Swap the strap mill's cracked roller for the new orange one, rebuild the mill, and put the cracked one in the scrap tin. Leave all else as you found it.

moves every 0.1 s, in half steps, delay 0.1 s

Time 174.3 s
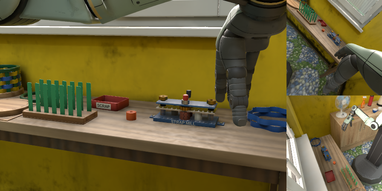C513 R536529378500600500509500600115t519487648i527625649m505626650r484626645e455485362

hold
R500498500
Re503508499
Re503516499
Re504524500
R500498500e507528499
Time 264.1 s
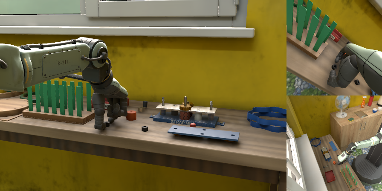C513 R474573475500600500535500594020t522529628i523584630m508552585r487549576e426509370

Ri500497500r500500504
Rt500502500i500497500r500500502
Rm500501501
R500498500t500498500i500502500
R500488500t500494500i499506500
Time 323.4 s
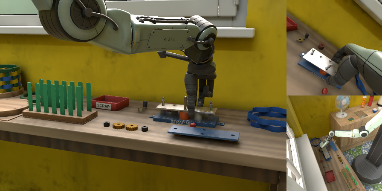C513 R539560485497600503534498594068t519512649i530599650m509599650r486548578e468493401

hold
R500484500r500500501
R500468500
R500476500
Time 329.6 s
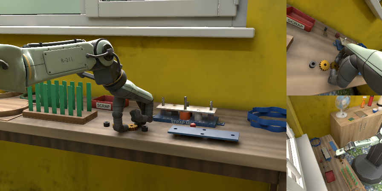C513 R492573468501600502575498566013t523533628i523578630m508552586r487549576e427509370

R500490500m500500496r500500497
R504476505500504500500m500500496r500501497
R516460508500508500500
R535450519500512500500m500500496r500501497
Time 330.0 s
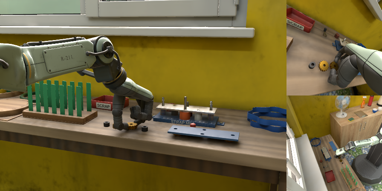C513 R493569468501600502576498565013t523533629i526577630m508552580r487549572e427508371

R558450531500516500500
R572452540500520500500m500501497r500501497
R577456543500520500500
R580458542498520499500
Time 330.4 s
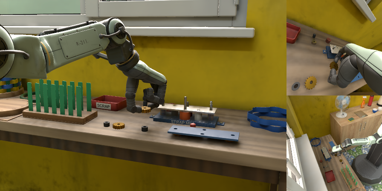C513 R506559475501600502584498554013t523533629i526577631m508553576r487550569e436507384

R580462542498520499500m500501499r500501499
R579468544500518500500
R583474544501518498500
R573490538501520498500
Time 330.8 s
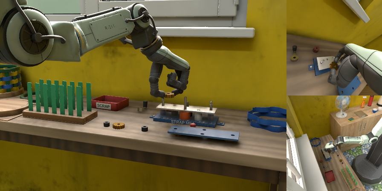C513 R524551485501600501591499541014t523533629i526577631m508554575r486551568e449500400

R553512528501520498500
R534524518501518498500
R514526507501518498500
R504520502499516497500
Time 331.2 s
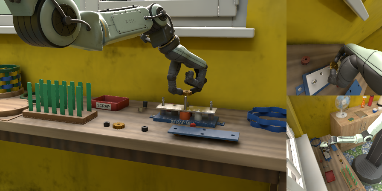C513 R535554490501600501596499527014t523533629i526577631m508554575r486552568e455495408

R499514502499512497500
R497508501500506500500
hold
hold
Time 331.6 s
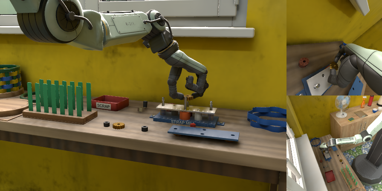C513 R535557490502600500598498520014t523533629i526577631m508554575r486552568e455494410

R501502498
R501508498
R498510499
R500508500
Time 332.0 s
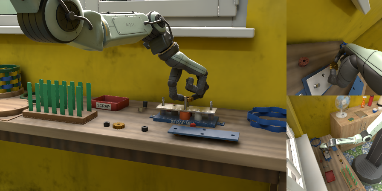C513 R535558490502600500598498520014t523533629i526577631m508554575r486552568e455494410

R500506500t503518492
hold
R498502499
hold
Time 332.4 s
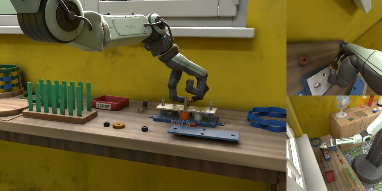C513 R535559490502600500598498520014t524533629i526577631m508554575r486552568e455494410

hold
hold
R500508500
R500516500
R502514501
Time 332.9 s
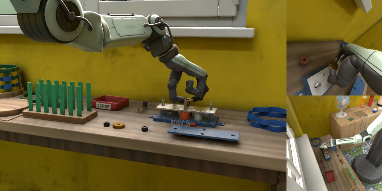C513 R535560490502600500598498520014t524533629i526577631m508554575r486552568e455494410

R502508501
R500504500
hold
hold
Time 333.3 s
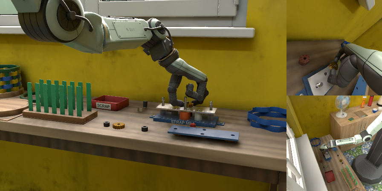C513 R535562490502600500598498520014t524533629i526577631m508554575r486552568e456494410

Rt501509496i500490496
Rt499500500i500499500
Rt500499500i501500500
Ri501500500
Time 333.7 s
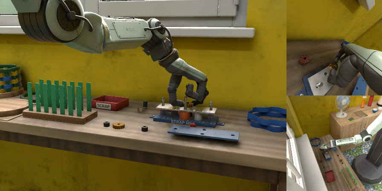C513 R535562490502600500598498520015t524533629i525578631m508554575r486552568e456494410

Rt500499499i500500499
Rt500498499i499501499
Rt500495500i499505499m500500501r500500501
Rt499490502i498510500m500499506r500498505
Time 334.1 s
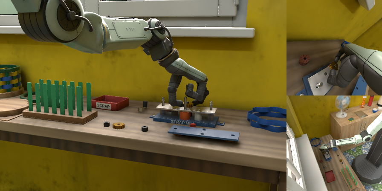C513 R535562490502600500598498520018t524530629i525580631m508554575r486552568e456494410

Rt499494500i498508500m500499507r500499506
Rt499498499i498504500m500500507r500499506
Rt499501499m500500507r500499506
Ri499499500m500499506r500498505
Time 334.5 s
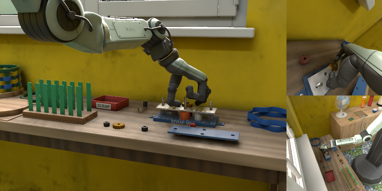C513 R535562490502600500598498520028t523524629i523589630m508553584r487550575e456494410

Rm500499505r500499504
hold
hold
R500480500
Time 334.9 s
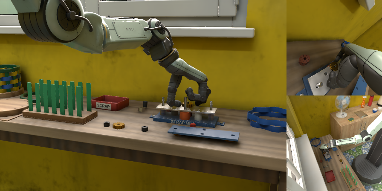C513 R535562490502600500598498520027t522524629i522588630m508552590r487548579e456494410

R495462497
R466460487500494500500
R433472476500486500500
R412486469500480500500
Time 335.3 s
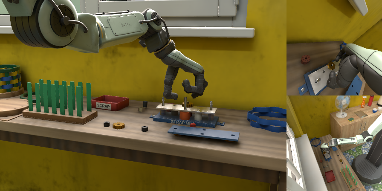C513 R528554487502600501597498525027t522524629i522588630m508552590r487549580e450498404

R405500466500476500500
R403510465499474502500
R403514465499474502500
R403516465499474502500
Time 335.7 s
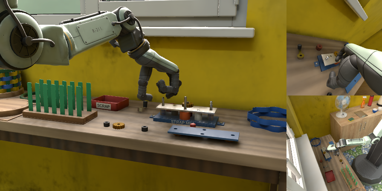C513 R507555480502600501590497543027t522524629i522588630m508552590r487549580e437506388

R402516467499474502500
R410518468499474502500
R424520473499474502500
R444522482499474502500
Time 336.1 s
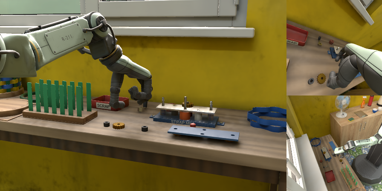C513 R488559473502600501580498560027t522524629i522588630m508552590r487549580e428508373

R467520489502476501500
R483516493502482501500
R493512496499488502500
R498506499499494502500
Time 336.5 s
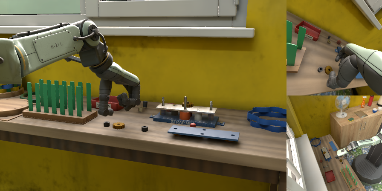C513 R483563471502600501571498571027t522524629i522588630m508552590r487549580e425509369

hold
hold
R500520500
R498538499
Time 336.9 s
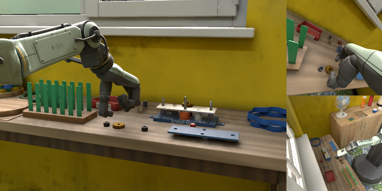C513 R483564471501600501570498571027t522524629i522588630m508552590r487549580e426509369

R498540499
R500534500
R500526500
R500516500
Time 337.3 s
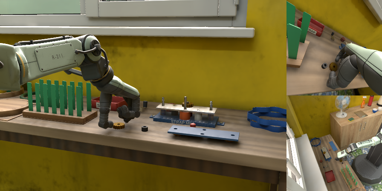C513 R483572471501600501570498571027t522524629i522588630m508552590r487549580e426509369

hold
R500502500
Ri500501500
hold
Rt500502500i500499500
Rt500505500i500496500
hold
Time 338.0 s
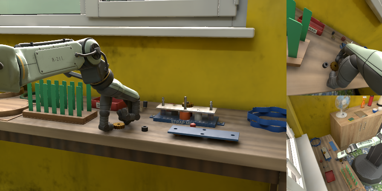C513 R483573471501600502570498571024t522526628i522586630m508552590r487549580e426509369

Rt500504500i500496500
Ri500496500
Rt500502500i500496500
Rt500502500i500496500
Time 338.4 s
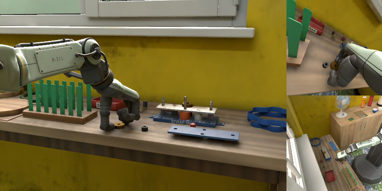C513 R482573471501600501570498571017t522530628i523581630m508552590r487549580e426509369

Rt500503500i500496500
Rt500499500i500500501
Rt501505498i501495498m500500498r500500499
Rt501513496i502488495m500499496r500500496
Rt502518493i503483492
R500498500m500500496r500500496
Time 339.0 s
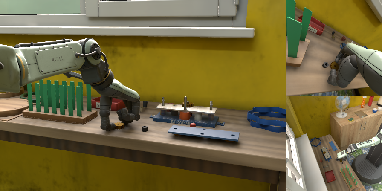C513 R483573471501600501570498571013t523533628i523578630m508552587r487549577e426509369

R500492500t501518493i503482492m500500496r500500497
R504484500m500500496r500500497
R524474506500506500500m500500496r500501497
R548466512500514500500m500500496r500501497
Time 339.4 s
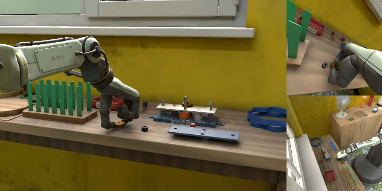C513 R483571471501600501571498571013t523533628i523578630m508552582r487549573e426509370

R572458518500520500500
R589454520500524500500m500501497r500501497
R594450523500526500500
R594450523500526500500
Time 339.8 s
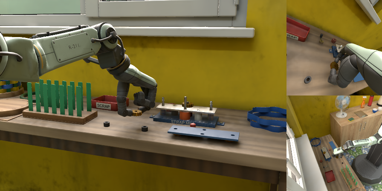C513 R500561475501600502581498558013t523534628i523579630m508552577r487550569e434507382

R595450521498524499500m500501498r500501499
R593454520498524499500
R586464521499526497500
R575476517499526497500
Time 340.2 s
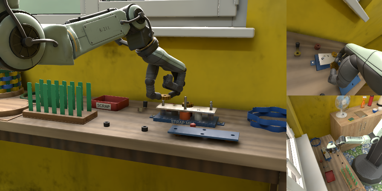C513 R522551480501600501591499541013t523534628i523579630m508554575r486551568e446502395

R553490512501526498500
R532502508501524498500
R513510505499518497500
R505508503501512498500
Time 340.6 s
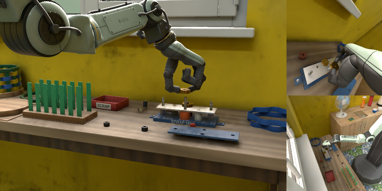C513 R532550482502600501597498524013t523534628i523579630m508554575r486551568e451499402

R500506500
hold
hold
hold
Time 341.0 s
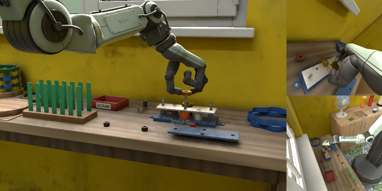C513 R532551482502600501598498520013t523534628i523579630m508554575r486551568e451499402

R498504499
R497508501
R497510501
R500508500
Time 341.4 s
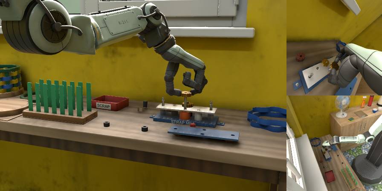C513 R532552483502600501598498520013t523534628i523579630m508554575r486551568e451499402

R500506500
R500504500
hold
hold
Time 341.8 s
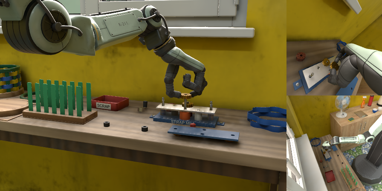C513 R532553483502600501598498520013t523534628i523579630m508554575r486551568e451499402

hold
R500516500
R500532500
R500534500
R500528500
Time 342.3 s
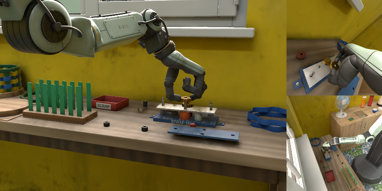C513 R532558483502600501598498520013t523534628i523579631m508554575r486551568e451499402

R500520500
R500512500500500500500
hold
hold
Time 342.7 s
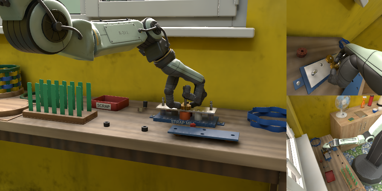C513 R532562483502600501598498520013t523534628i523579631m508554575r486551568e451499403

R498500499
hold
R500500500
hold
Rt500509497i502490496
Rt500500499i500499500
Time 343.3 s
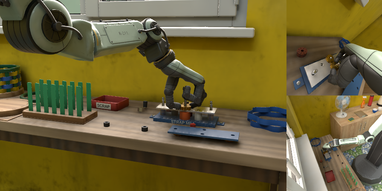C513 R532562483502600501598498520013t523534628i523579631m508554575r486551568e451499403

Rt500499500i500501500
hold
Rt500499500i500500499
Rt500499500i500501500
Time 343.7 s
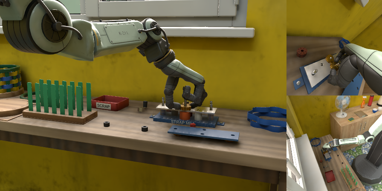C513 R532562483502600501598498520016t523532629i523581631m508554575r486551568e451499403

Rt500494501i499505499m500500501r500500501
Rt500490501i499509499m500499506r500498505
Rt499493500i499506500m500498509r500499506
Rt500498499m500498509r500499507
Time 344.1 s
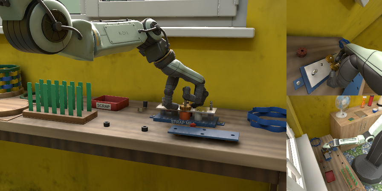C513 R532562482502600501598498520028t522523629i522588630m508552581r487550572e451499403

Rm500500507r500499506
Rm500501505r500499505
Rt500501500r500499503
hold
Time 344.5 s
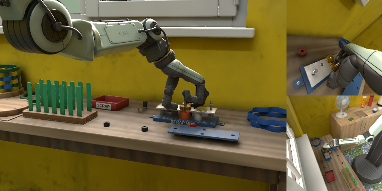C513 R532562482502600501598498520027t522524629i522588631m508552589r487548579e451499403

Rm500500501
R500492500t500503500i501496500
R500476500t500505500i501495500
R500460500t500505500i501495500
R500448500i500496500
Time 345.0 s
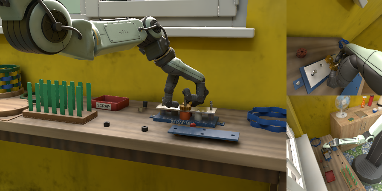C513 R532559483502600501598498520021t522528629i523584631m508552590r487548579e451499402

R479452498499496502500t500502500
R441466492497488501500t500502500
R410488486498482499500t500501499i501496499m500500499
R398508487500476500500t500499500i500499500m499500500
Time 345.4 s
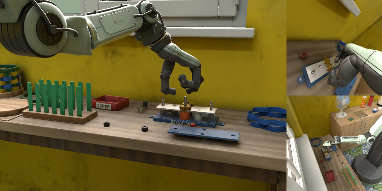C513 R524550481502600500597498526016t522531629i523581631m508552590r487548579e444502397

R397520486499474502500t499500500i500501500
R397526486499472502500t500500501m500500501
R397528486498472504500t500501500
R397528486498472504500
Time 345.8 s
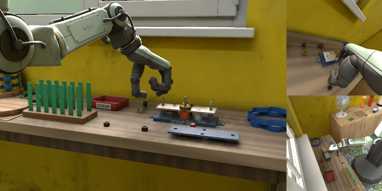C513 R501554478502600500590498545016t522531629i523581630m508552590r487548579e433507384

R401528486501472503500
R410528486501474503500
R429524489499474502500
R451518494499472502500
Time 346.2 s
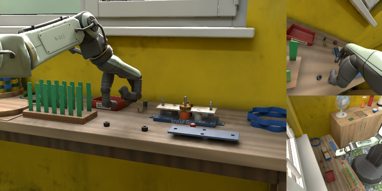C513 R480559475501600500579499562016t522532629i523581630m508552590r487548579e427508372

R471514496501476503500
R485510499501484503500
R492508498499492502500
hold
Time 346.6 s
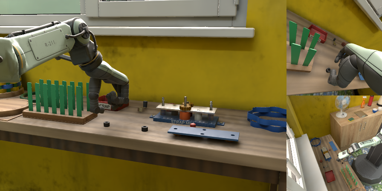C513 R474562475501600500568500573016t522532629i523581630m508552590r487548579e426509369

hold
hold
R500518500
R500536500
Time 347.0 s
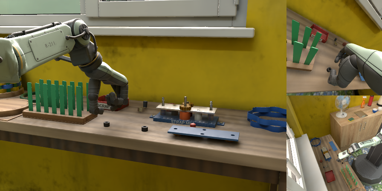C513 R474564475500600500568500574016t522532629i523581630m508552590r487548579e426509369

R500542500
R500536500
R500526500
R500516500
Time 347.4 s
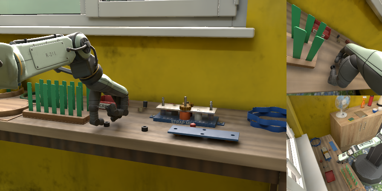C513 R474572475500600500568500573016t522532629i523581630m508552590r487548579e426509369

hold
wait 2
Rt500503500i500497500
Rt500505500i500495500
hold
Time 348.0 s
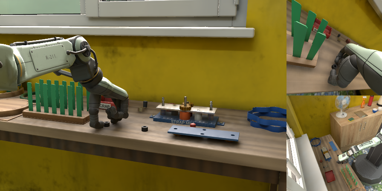C513 R474573475500600500568500573013t522533629i523580630m508552590r487548579e426509369

Ri501495500
Ri501495500
Rt500501500i501495500
Rt500502500i500495500
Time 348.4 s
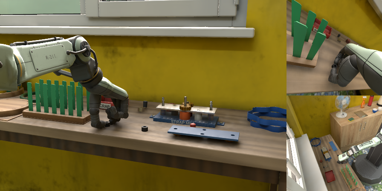C513 R474573475500600500568500573007t522537629i524573630m508552590r487548579e426509369

Rt500503500i500495500
Rt500499500i500499500
Rt500501498i500498498m500500498r500500499
Rt501503498i501497498m500499496r500500496
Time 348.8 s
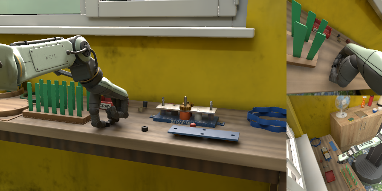C513 R474573475500600500568500573005t522537629i524571631m508552590r487548579e426509369

hold
R500496500t501505499i501496499m500500496r500500496
R500488500m500500496r500500497
R512480504m500500496r500500497
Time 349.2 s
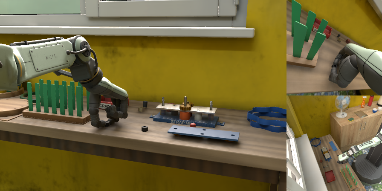C513 R474572475500600500568500573003t523539628i525570630m508552585r487548574e426509369

R530474511t500504499i500495498m500500496r500501497
R552466525m500500496r500501497
R573460534
R582456537m500501497r500501497
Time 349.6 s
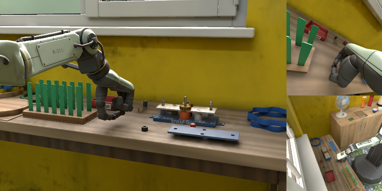C513 R482565478500600500568500574003t522539629i524570631m508552579r487549571e430508377

R584454538
R584456538
R587458537m500501498r500502499
R581466536
